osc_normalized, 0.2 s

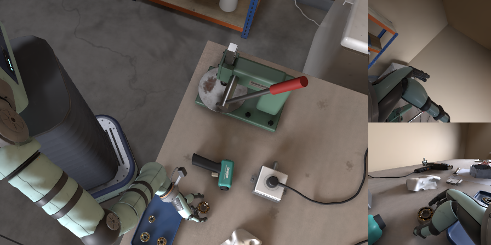R 389 -499 11, 72 -20 -67, -26 -97 0, 38, tips 14 5 105, 13 74 106, 5 36 62. L 333 12 792, 30 -95 3, -95 -30 13, 81, tips 13 10 103, 18 -89 104, 3 -89 105. Camera 281 -597 1230, 13 30 -95, 92 -40 0

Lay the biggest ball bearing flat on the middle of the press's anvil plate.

[0.000, 0.000, 0.000, 0.000, 0.000, 0.000, 0.21, -0.002, 0.040, 0.000, 0.001, -0.040, 0.000, 0.000, 0.000, 0.000, 0.002, 0.001, -0.002, 0.000, 0.000, 0.000, -1.00, 0.000, 0.000, 0.000, 0.000, 0.000, 0.000, 0.000, 0.000, 0.000]
